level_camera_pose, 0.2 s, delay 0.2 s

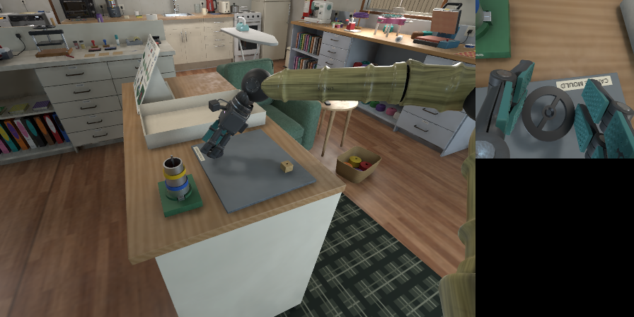R -86 401 607, -60 80 -3, -4 1 100, 54. Camera 476, 0 60 80, 100 0 0
R478600402440580497496501600054

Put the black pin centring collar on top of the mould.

R471588390442580514524500597044
